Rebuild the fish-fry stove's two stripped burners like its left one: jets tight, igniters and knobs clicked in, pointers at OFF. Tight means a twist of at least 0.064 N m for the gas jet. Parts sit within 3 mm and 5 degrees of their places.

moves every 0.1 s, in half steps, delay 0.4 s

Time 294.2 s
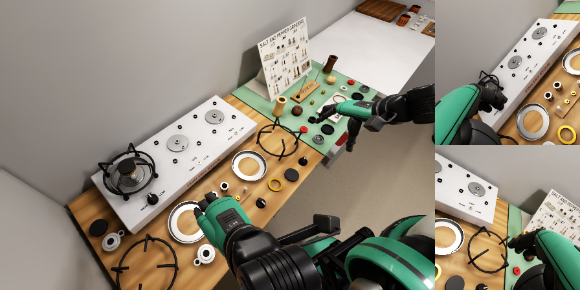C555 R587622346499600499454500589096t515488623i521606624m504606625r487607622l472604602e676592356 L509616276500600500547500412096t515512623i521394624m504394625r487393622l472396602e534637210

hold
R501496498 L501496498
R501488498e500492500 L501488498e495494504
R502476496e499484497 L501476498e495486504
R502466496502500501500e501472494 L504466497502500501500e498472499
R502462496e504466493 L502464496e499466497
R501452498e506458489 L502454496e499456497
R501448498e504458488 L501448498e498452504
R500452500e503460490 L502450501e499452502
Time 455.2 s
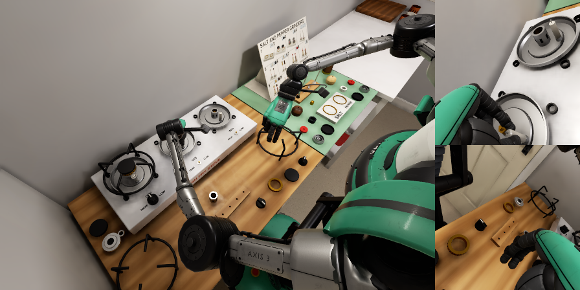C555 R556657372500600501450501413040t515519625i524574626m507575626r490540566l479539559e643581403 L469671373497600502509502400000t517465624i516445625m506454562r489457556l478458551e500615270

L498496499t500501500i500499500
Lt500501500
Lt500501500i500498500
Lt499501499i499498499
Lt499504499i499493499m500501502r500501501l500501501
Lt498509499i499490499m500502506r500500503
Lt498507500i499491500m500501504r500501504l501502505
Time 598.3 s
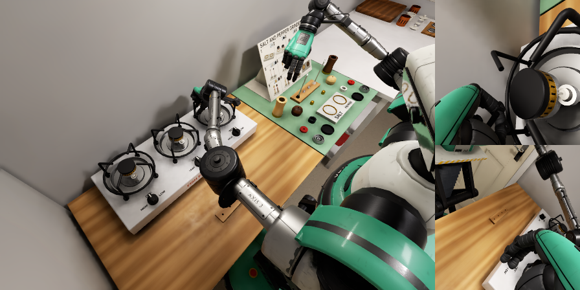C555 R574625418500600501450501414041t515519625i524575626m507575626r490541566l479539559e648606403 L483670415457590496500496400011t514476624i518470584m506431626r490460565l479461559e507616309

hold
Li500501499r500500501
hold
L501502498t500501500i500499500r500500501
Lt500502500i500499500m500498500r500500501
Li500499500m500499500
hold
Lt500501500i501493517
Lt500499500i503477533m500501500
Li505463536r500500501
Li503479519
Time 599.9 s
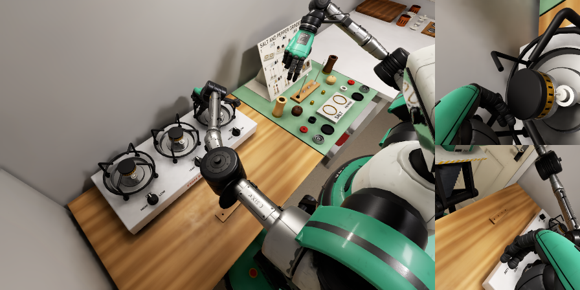C555 R574625418500600501450501414041t515519625i524575626m507575626r490541566l479539559e648606403 L484670415457590497500496400026t514477624i523441621m506430626r490460565l479461559e507616309

hold
Lr499500502
hold
hold
Lr500500501
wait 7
Lr501499500
hold
hold
hold
hold
L498480499t500505500i501493502m500495500
L499454497t501510500i501482505m500489500r499500501e485476494
L503426490499502497500t501515500i502474506m500484500e472466484
L508414475497508496500t500517500i501473504m500483500e462468474
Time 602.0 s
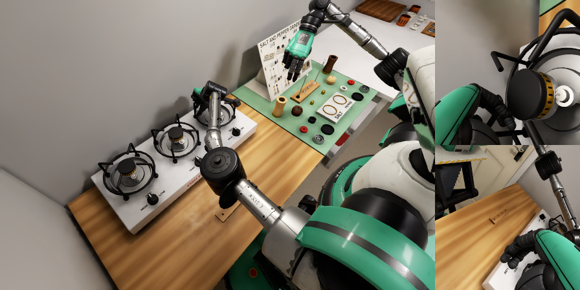C555 R574625418500600501450501414041t515519625i524575626m507575626r490541566l479539559e648606403 L484670415457590497500496400024t514477624i522446619m506430626r491459565l479461560e507616308

L512422450493514492500t500513500i501480502m500488500e450476456
L520442427490522488500i500488500e442488438
L524468411489526486500e442500425
L525488403488528485500
L527500399488530485500i500499500
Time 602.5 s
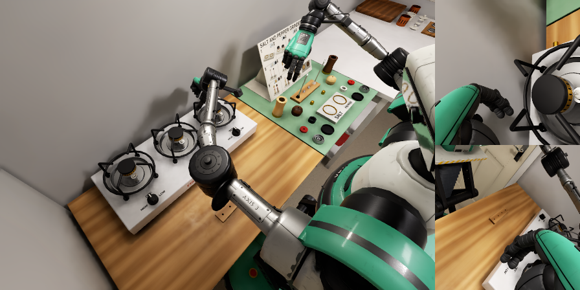C555 R574625418500600500450501414041t515519625i524575626m507575626r490541566l479539559e648606403 L485654411459591498495495400064t515493625i524417626m507413626r490459566l479461560e501611305

L529504400490532484500
L529504400490532484500
L529504400490532484500
L529504400490532484500
L529504400492532485500e487504421
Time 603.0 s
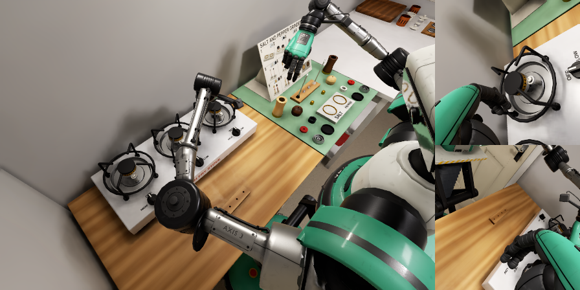C555 R574625418500600500450501414041t515519625i524575626m507575626r490541566l479539559e648606403 L493649384471596499466489407075t515499625i524408626m507409626r490459566l479461560e485612280

L528504402493532483500e491502421
L528504402493532483500e496502421
L529504400495532484500
L527504399497532485500
L526510401497532485500
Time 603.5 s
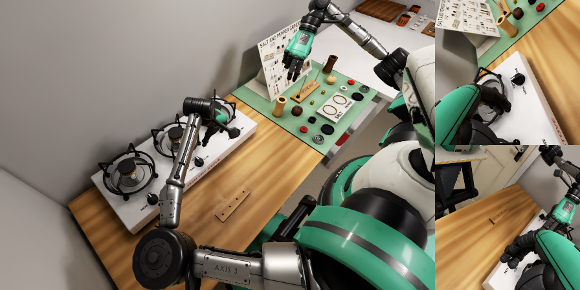C555 R574625418500600500450501414041t515519625i524575626m507575626r490541566l479539559e648606403 L501650357483599500439490422075t515499625i524408626m507409626r490459566l479461560e480614259

L526516406497530485500
L522524426497524487500
L514530451499516493500
L507522477497508496500
hold
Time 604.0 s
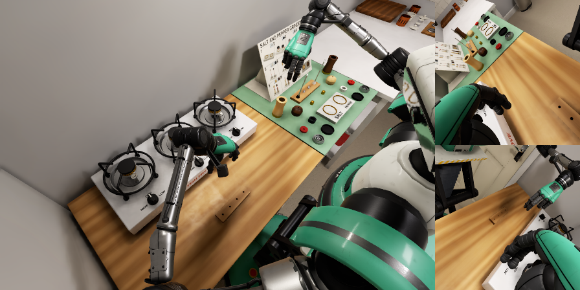C555 R574625418500600500450501414041t515519625i524575626m507575626r490541566l479539559e648606403 L509652331496600501418497443075t515499625i524408626m507409626r490459566l479461560e482614237

hold
hold
hold
hold
hold
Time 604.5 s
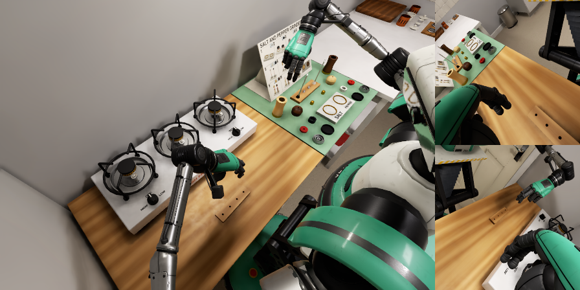C555 R574625418500600501450501414041t515519625i524575626m507575626r490541566l479539559e648606403 L511656324500600500414500449075t515499625i524408626m507409626r490459566l479461560e484615232

hold
hold
hold
hold
hold
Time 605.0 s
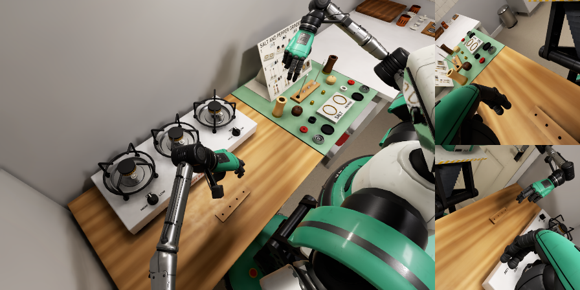C555 R574625418500600501450501414041t515519625i524575626m507575626r490541566l479539559e648606403 L511656324500600500414500449075t515499625i524408626m507409626r490459566l479461560e484615232

hold
hold
hold
hold
hold
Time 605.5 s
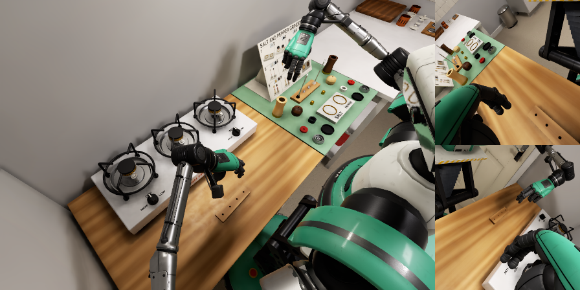C555 R574625418500600501450501414041t515519625i524575626m507575626r490541566l479539559e648606403 L511656324500600500414500449075t515499625i524408626m507409626r490459566l479461560e484615232

done
